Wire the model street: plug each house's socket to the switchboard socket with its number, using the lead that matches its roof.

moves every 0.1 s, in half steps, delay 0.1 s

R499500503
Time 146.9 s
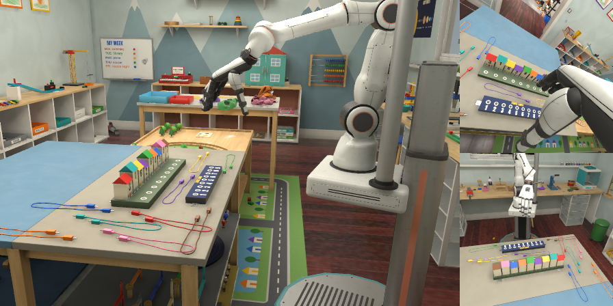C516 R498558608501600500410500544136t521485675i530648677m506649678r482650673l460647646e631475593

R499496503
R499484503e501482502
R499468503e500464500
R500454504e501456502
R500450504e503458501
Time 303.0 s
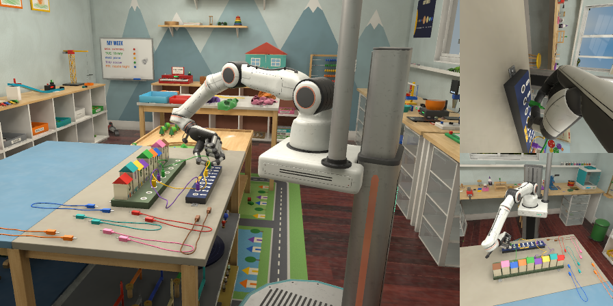C516 R481628652505563422600498505000t525552654i526581656m509564589r486561580l469560572e508530639

R497506512
R497504512t501505498
R498506510t501506498i501493497
R498508505t501507497i501492496
Rt501506498i501493497
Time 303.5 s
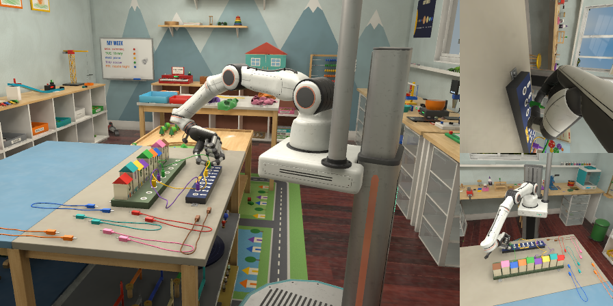C516 R481629653505563422600498504000t525552654i526581656m509564589r486561580l469560572e508532639

Rt502507497i502493496
Rt502508497i502491496
Rt502509496i502490495
Rt502510496
Rt502517492i503483490m500500502r500500501l501499501
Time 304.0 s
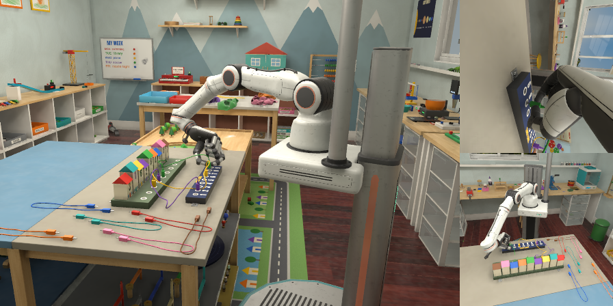C516 R481629653505563422600498504000t525552654i526581656m509564589r486561580l469560572e508532639

R499506503t504527485i505474483
Rt504528484i506473482m500500501
R500504504m500500499r499501499l500500499
R500506504
R499510503t505528484i506472481
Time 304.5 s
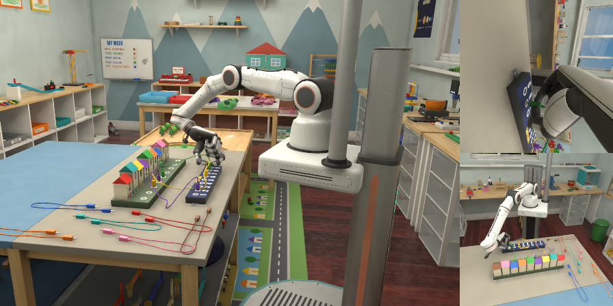C516 R481629653505563422600498504000t525552654i526581656m509564590r486561580l469559573e509532640

R499514503
R497516503
R497516503
R499518503
R499520503
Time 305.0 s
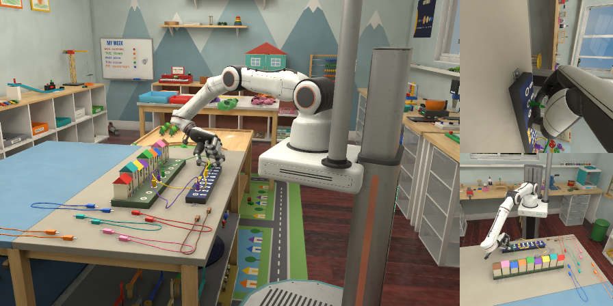C516 R481631653505563422600498504000t525553654i526581656m509564589r485561580l469559572e508534640

R497520503t504528484i506472482
R497520503
R497522503
R499522503
hold
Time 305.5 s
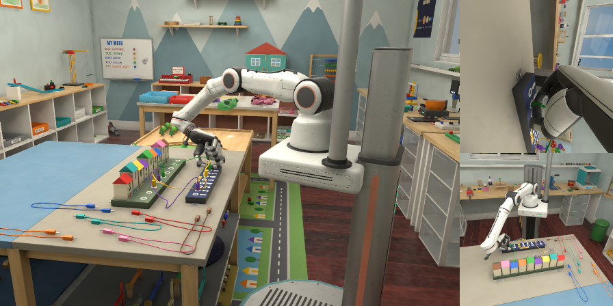C516 R481632654504563423600498504000t521553653i526582657m509564589r485561580l469559572e508536640

hold
R498514501
R498512501
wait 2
R498504501
R498498501
R498498501
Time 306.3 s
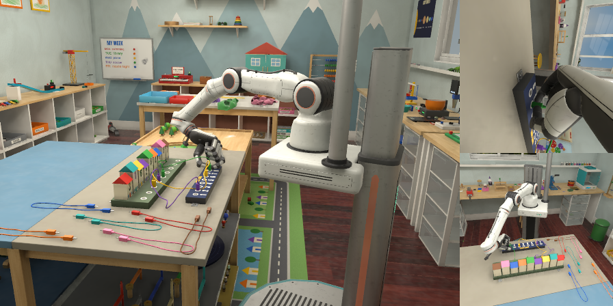C516 R481632654505563423600498504000t522553654i526581657m509564589r485561580l469559572e508535640

hold
R497500503498500501500
hold
hold
R497502503
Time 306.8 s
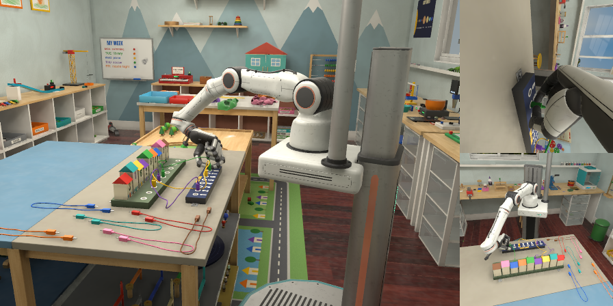C516 R481632653505562422600498504000t522553654i526581657m509564589r485561580l469559572e509535640

R497506503
R497508503
R497510503
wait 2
R496508502500498500500t503515493i503485492
Rt501500500i500499500
Rt500499500i500501500
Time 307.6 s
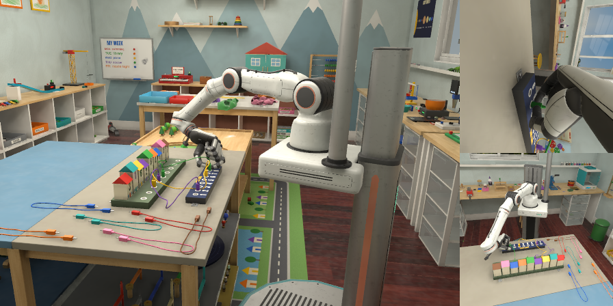C516 R481632653505563422600498505000t522553654i527582657m509564589r485561580l469559572e508535640

R499506503498500501500t500498500i499502500
R499502503t500498500i499502500
R498494505t500497500i499502500
R497474512t501494500i499505499m500499506r500497504l501498504
R495450513503502501500t502494500m500499508r501496505
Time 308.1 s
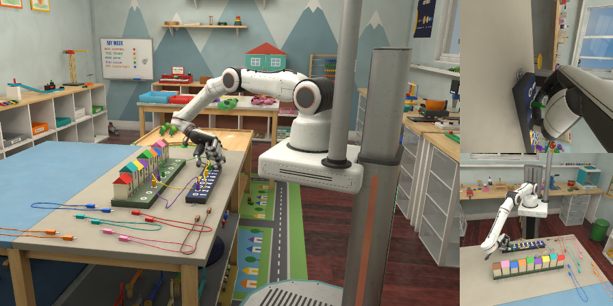C516 R481631653505562422600498505003t522549654i525585658m509564589r485561580l469559572e509533640

R492430482508500499500t502497501m500500508r500497510l501498508
R491426441510498493500m500500508r500499507l501499506
R487440407513494490500m500500503r500499505
R489456391517494488500i500499500m500500503r500500503l500500502
R489470382517494490500m500500503r500500503l500500502
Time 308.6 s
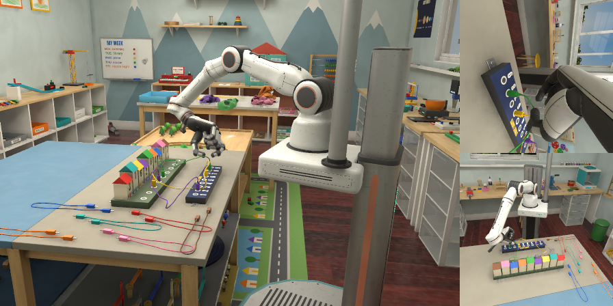C516 R479615640508570429600494506009t524545655i525589657m509563600r486557590l469556581e507507628

R491478381517496495500r500500503l500500503
R492486379518496496500m499500503r500500502
R492490379519498498500m499500502
R491496377520498500500l501499501
R491500381519500503500
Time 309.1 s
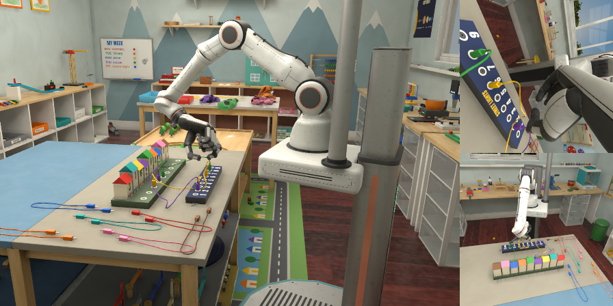C516 R477610605513583446599490507009t524545655i525588657m509562604r486557594l469556584e507489606

R492506379519502504500m500500501
R492510379519504504500
R493514381518506507500
R492518379517510510500
R493526381516512511500
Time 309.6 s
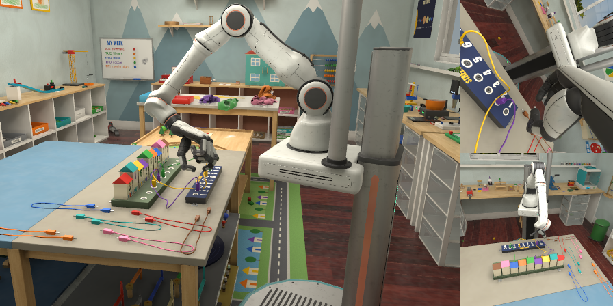C516 R475613576507592461600493503008t524545655i525588657m509562605r486557594l470555585e509480586

R493532385516516511500
R492544388515522509500
R494552398514524507500
R495560419511516504500
R495562443504506500500
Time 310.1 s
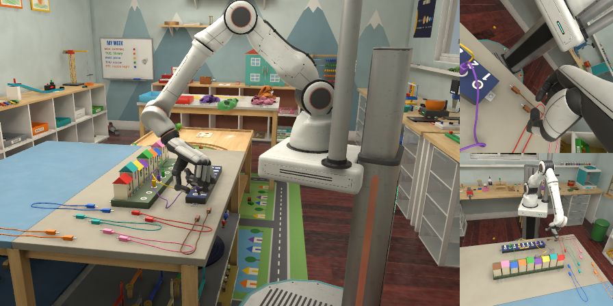C516 R473624547496597478599501485008t524545655i525588657m509562605r486557594l470555585e507482570

R495554469499502498500
R498540490497500497500
R499524498
hold
hold
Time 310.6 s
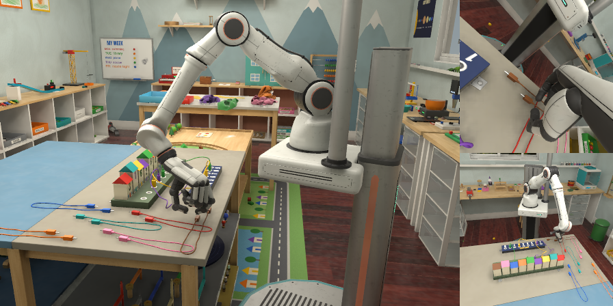C516 R473635541497598479599499484008t524545655i525588657m509562605r486557594l470555585e502489567

hold
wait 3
R501500502
hold
hold
hold
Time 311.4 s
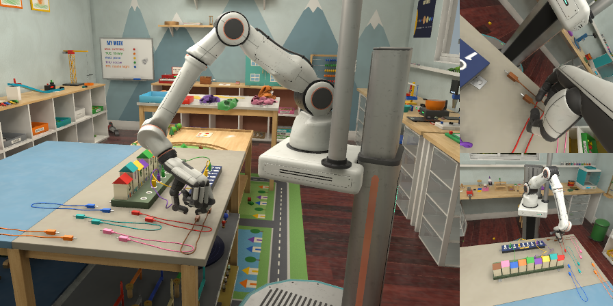C516 R473635541497598479599500484008t524545655i525588657m509562605r486557594l470555585e502489567

R510504502t500501499i500498499
R519506504t501504498i501495498m500500498r500501498l500501498
R523510507t500502499i500498499m500500501r500501500l500500499
R518514507503500501500t501505498i501495498m500500497r500501497l500501497
R511520504t500498501i500501501m500500502r500500501l501500501
R503522503500500500500
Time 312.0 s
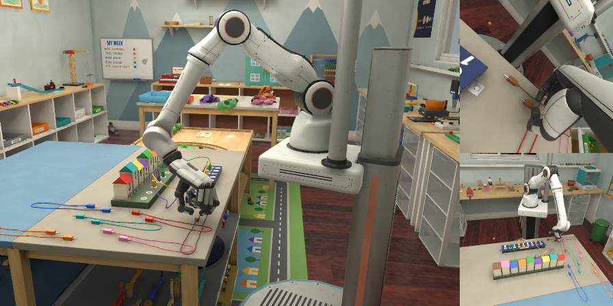C516 R478637542497598480599500484003t525549653i526585655m509562603r486558592l469556583e503488566

R499522503
R497520503
R496514502
R499510503
Ri499500501
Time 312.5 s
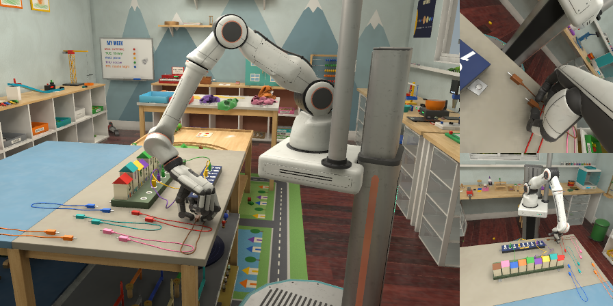C516 R478641542497598480599500484007t524546654i526587656m509561605r486558594l470556584e501491566

hold
hold
R496506502t500505500i500496501
R496504502498498501500
Ri500501501
R496506502501500502500t500503500
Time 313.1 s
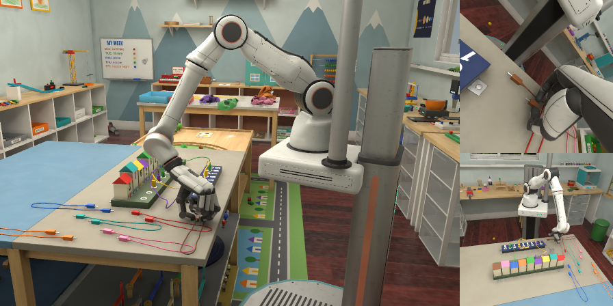C516 R478641542498598479599499485002t524550654i525585657m509561605r486558594l470556584e500491566

R496506502501500502500t500503500
hold
Rt500503500
Rt500503500
hold
Rt500500499i500498500
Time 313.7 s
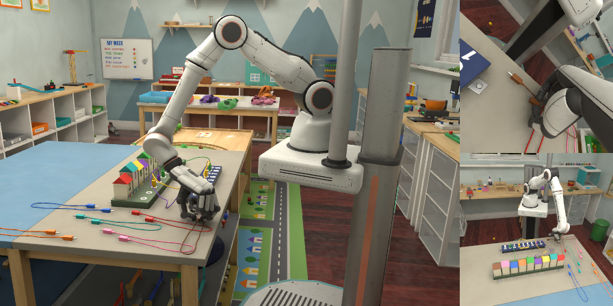C516 R477641542498598480599499485000t524554655i525587656m509562606r486558594l470556584e501491566

Rt501504497i501494498m500500496r500500497l500500498
Rt501508495i501490496m500499495r500500496l500500496
Rt501509496i501490496r500500496l501500496
Rm500500495r500500496l501501496
Rm500500495r500500496l501501496
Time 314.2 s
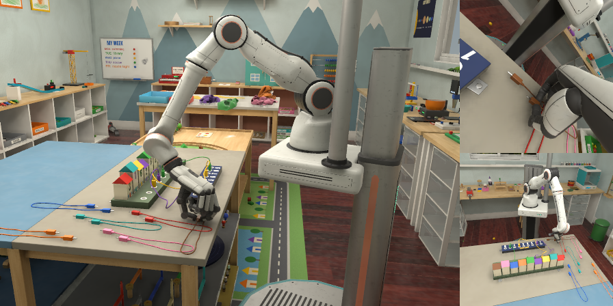C516 R478641542498598480599499485000t524555653i525585655m509561601r486557590l470556581e501491566

Rr500501496
Rm500500496r500501496l500501497
R499500503499498503500m500500496r500501496l500501497
R498478501498492505500
R496450495497484508500t501509496m500501496r499501496l500501497
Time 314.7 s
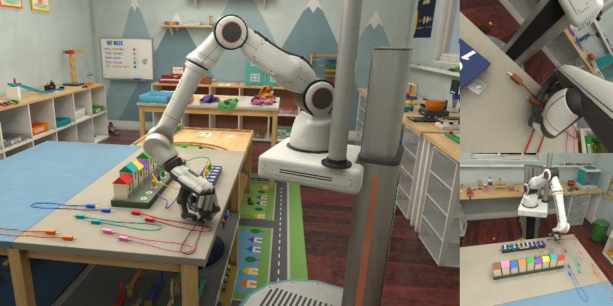C516 R477640542496598479599501487000t524555654i525584655m509561593r486558583l470558575e502489566

R495420483495474513500
R490408467495462518500
R484420455496454515500i502491496m500502498r500502499l500501499
R479442448499448512500
R473468444500446509500
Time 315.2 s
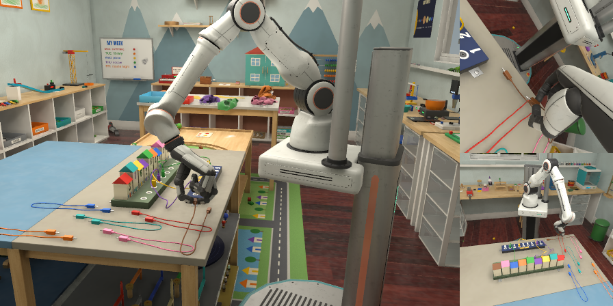C516 R475620533491596473598514518000t524555654i526584655m509563589r486560580l469559572e515476560

R467488445501446506500
R462508449502444504500
R456522454503444503500
R450538461505444502500
R445548470508446499500
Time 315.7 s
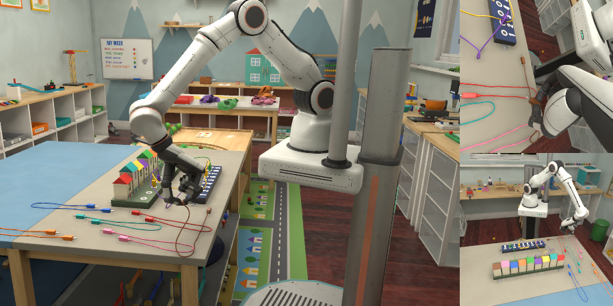C516 R465620519502596473575517564000t524555654i526584655m509564589r486560580l469560572e511486547

R441556480510448498500
R440562489512448497500
R447560499512452497500
R457552506512460497500
R473540508510470498500
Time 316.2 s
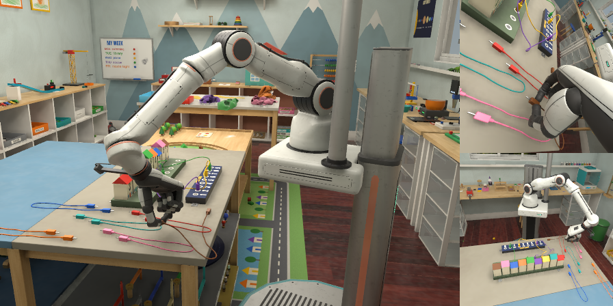C516 R451635516517598487538506593000t524555654i526584655m509564589r486560580l469560572e503509536

R487530506508480499500
R496518506504490500500
hold
R499502503
hold
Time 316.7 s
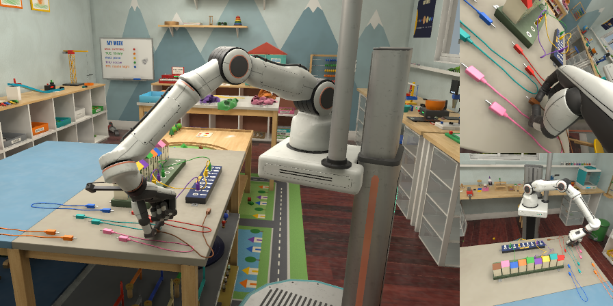C516 R449640518521598494525500597000t524555654i526584655m509564589r486560580l469560572e502514534

hold
R499504503
R499508503
R500508504
R500506504
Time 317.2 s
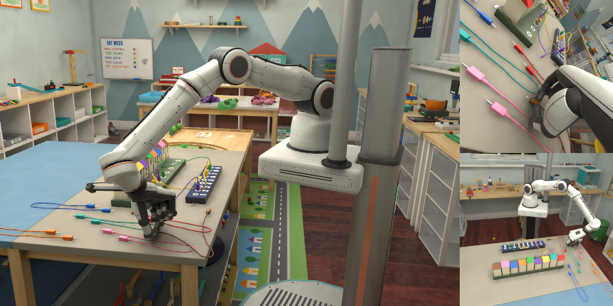C516 R449641517520598494526500597000t524555654i526584655m509564589r486560580l469560572e502515533

R499504503
R501506502
R501506502
R499500503
R501500502
